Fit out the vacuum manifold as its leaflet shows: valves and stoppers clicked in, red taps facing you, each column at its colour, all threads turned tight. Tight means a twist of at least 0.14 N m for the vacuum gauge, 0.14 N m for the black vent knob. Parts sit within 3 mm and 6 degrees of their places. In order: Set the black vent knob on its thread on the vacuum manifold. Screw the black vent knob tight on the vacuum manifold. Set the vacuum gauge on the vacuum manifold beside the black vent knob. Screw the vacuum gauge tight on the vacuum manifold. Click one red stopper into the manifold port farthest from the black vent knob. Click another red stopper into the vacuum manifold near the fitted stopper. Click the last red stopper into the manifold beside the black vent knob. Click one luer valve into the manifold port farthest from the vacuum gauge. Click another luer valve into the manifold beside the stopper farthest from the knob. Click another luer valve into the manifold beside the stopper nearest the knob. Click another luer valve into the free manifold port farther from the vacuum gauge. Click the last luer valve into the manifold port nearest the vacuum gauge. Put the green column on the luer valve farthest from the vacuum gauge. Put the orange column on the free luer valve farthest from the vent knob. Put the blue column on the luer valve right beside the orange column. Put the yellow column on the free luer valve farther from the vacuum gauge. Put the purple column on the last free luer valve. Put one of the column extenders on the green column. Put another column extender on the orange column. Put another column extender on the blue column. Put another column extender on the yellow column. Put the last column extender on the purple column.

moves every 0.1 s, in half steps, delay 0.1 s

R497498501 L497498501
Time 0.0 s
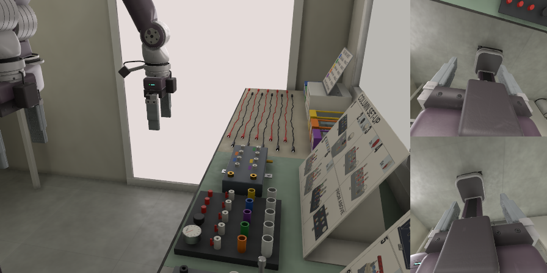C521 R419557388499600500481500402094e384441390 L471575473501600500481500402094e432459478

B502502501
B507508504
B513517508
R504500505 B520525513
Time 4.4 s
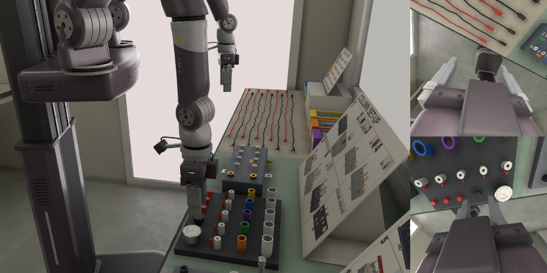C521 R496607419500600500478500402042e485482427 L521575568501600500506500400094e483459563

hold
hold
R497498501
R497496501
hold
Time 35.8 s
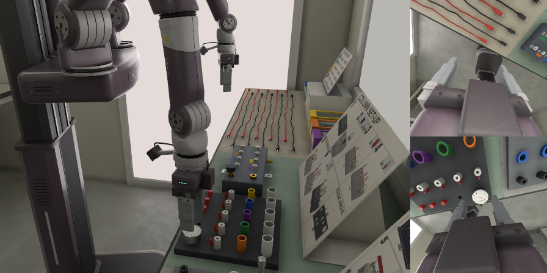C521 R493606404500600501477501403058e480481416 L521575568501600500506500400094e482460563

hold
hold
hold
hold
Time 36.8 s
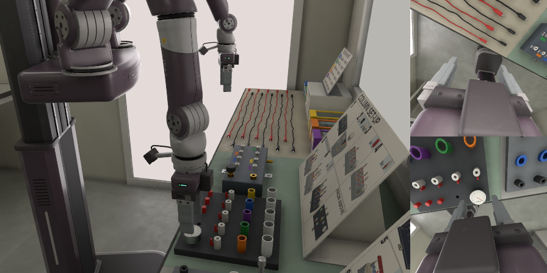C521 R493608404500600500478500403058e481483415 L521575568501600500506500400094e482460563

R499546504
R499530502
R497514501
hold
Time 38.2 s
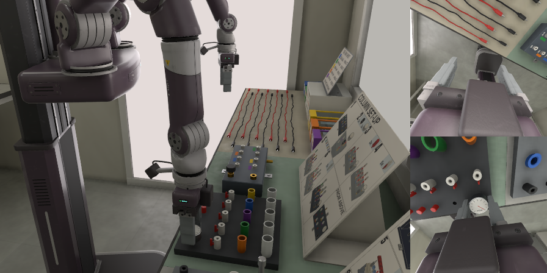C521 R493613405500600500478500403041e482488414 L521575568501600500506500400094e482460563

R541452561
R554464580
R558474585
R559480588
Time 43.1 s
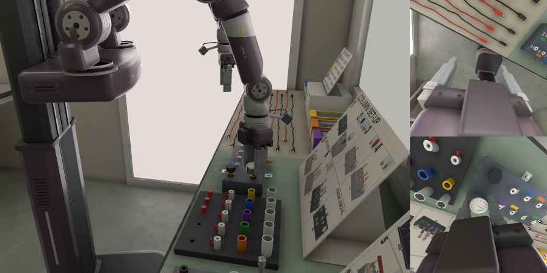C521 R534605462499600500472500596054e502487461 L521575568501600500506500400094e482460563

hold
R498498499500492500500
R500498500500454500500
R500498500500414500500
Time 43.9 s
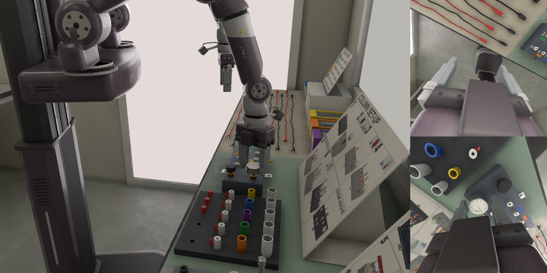C521 R534605462500600500413500550054e502487462 L521575568501600500506500400094e482460563

R498498499500390500500
R498498499500388500500
R497498501500388500500
R497500501498388499500
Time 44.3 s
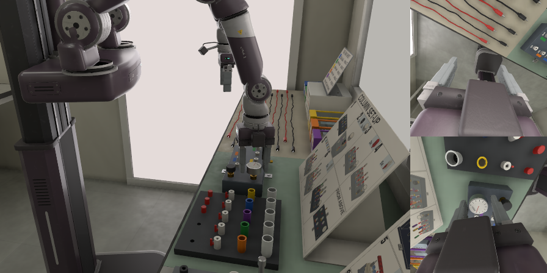C521 R534605462500600500402500481054e502487461 L521575568501600500506500400094e482460563

R497498501498390499500
R498498499500390500500
R498498499499388502500
R500498500497390501500
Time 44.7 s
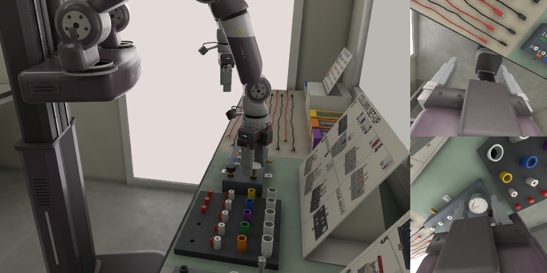C521 R534605462500600500454500411054e502487461 L521575568501600500506500400094e482460563

R499498502498388499500
R497498501500388500500
R497498498500388500500
R498498499500390500500
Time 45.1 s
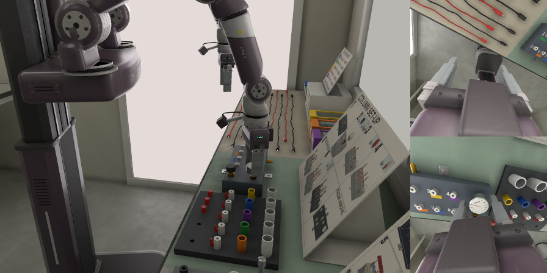C521 R534605462500600500523500403054e502487462 L521575568501600500506500400094e482460563

R498498499498390499500
R497500501498388499500
R499498502498388499500
R500498500500388500500
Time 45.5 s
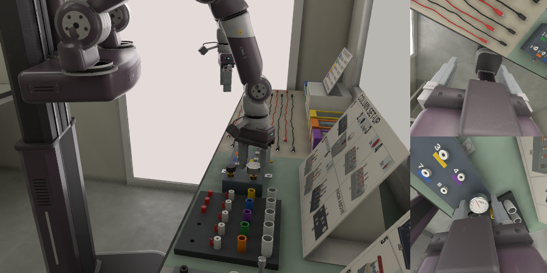C521 R534605462500600500586500449054e502487461 L521575568501600500506500400094e482460563

R498498499500388500500
R498498499498390499500
R498498499498390499500
R497498501498388499500
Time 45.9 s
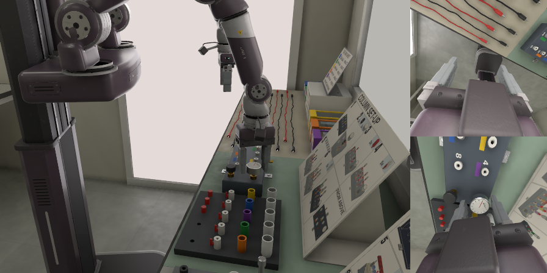C521 R534605462500600500593500537054e502487461 L521575568501600500506500400094e482460563

R497498501500388500500
R500498500500396500500
R500498500500434500500
R498498499498474499500
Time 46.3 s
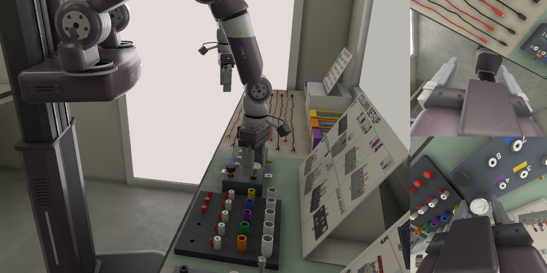C521 R534605462500600500548500588054e502487461 L521575568501600500506500400094e482460563

hold
R497498501500502500483
hold
hold
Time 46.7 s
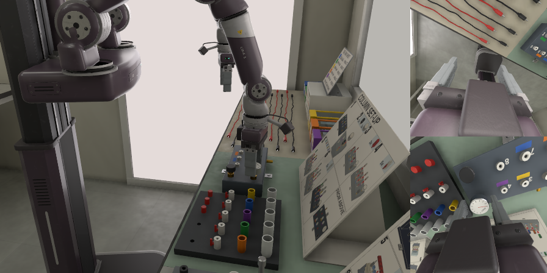C521 R534605462500600500538500592052e502487462 L521575568501600500506500400094e482460563

hold
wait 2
R498498499500544500500
R498498499500590500500
R498498499501610498500
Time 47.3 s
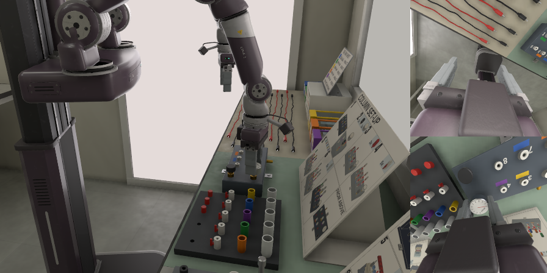C521 R534605462500600500548500588040e502487462 L521575568501600500506500400094e482460563

R498498499501610498500
R497498498503612499500
R497498498503612499500
R497500498500612500500
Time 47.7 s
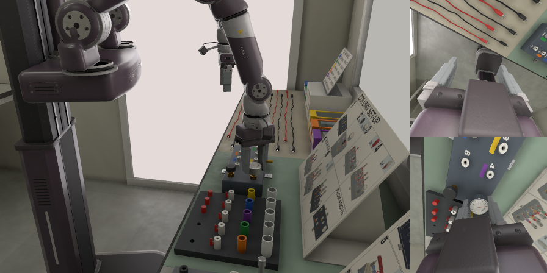C521 R534605462500600500599500516040e501487461 L522575568500600500506500400094e482460563

R497500498500612500500
R495500497500612500500
R495500497502610501500
R495500497502612501500
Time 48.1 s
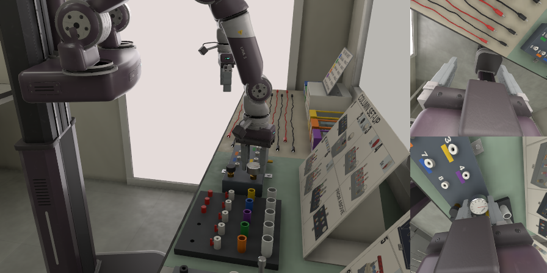C521 R534605462500600500580500440040e502487462 L521575568501600500506500400094e482460563

R494500498500612500500
R494500498502610501500
R494500498502612501500
R494500498502612501500
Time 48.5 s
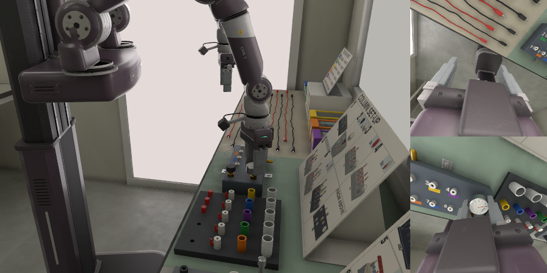C521 R534606462500600500512500401040e502487462 L522575568501600500506500400094e482460563

R493500500502612501500
R493500500502610501500
R493500500502612501500
R494500501503612499500
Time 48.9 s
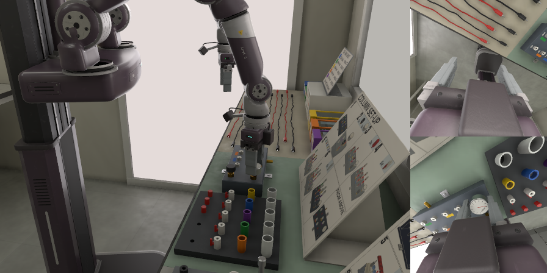C521 R534606462500600499445500417040e502487462 L522575568501600500506500400094e482460563

R494500501503612499500
R494498501503610499500
R494498501503612499500
R496498502502612501500
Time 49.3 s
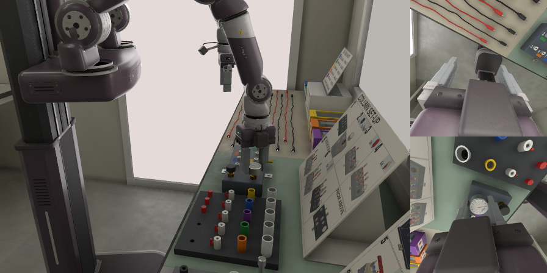C521 R534606461500600500402500482040e502487461 L521575568501600500506500400094e482460563

R496498502500610500500
R496500502500612500500
R497500501501612498500
R497500501501610498500
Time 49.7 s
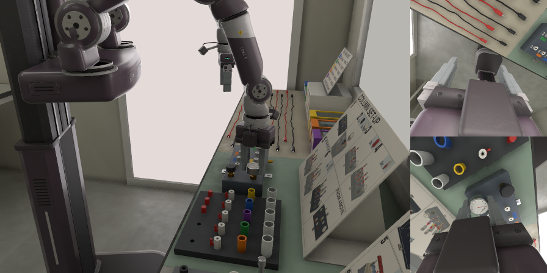C521 R534606462500600500426500567040e502487462 L521575568501600500506500400094e482460563

R497500501503604499514
R497498501500566500500
R497498501500526500500
hold
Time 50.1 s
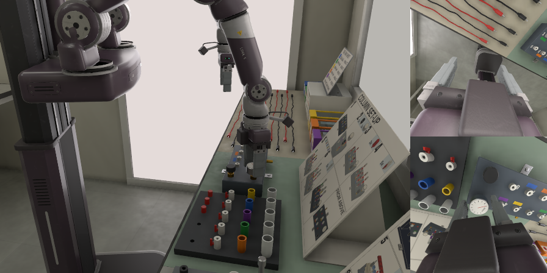C521 R534606462500600500476500597054e501487462 L521575568501600500506500400094e482460563

R500498500500492500500
R500498500500454500500
R498498499500414500500
R497500501500394500500
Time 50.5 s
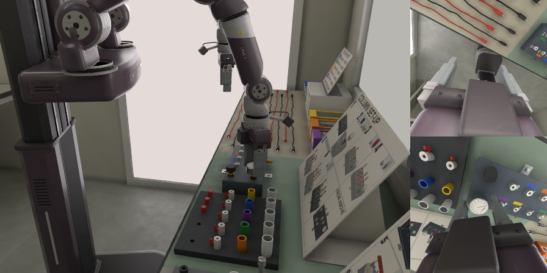C521 R534606462500600500464500593054e502487462 L521575568501600500506500400094e482460563

R497498501500388500500
R498498499500388500500
R498498499500390500500
R498498499500390500500
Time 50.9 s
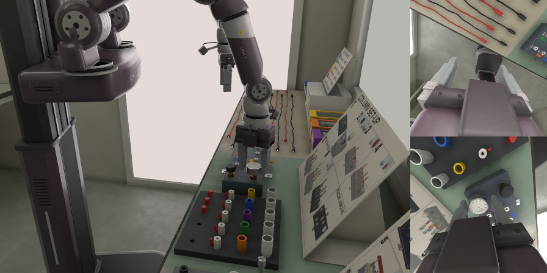C521 R534606462500600500405500531054e502487461 L521575568501600500506500400094e482460563

R497498501498388499500
R497498501498388499500
R497498501500390500500
R498498499500390500500
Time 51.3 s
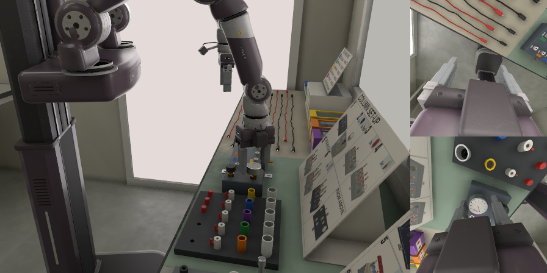C521 R534606462500600499408500461054e501487462 L521575568501600500506500400094e482460563

R498500499500390500500
R500500500500388500500
R499498502500390500500
R497498501498388499500
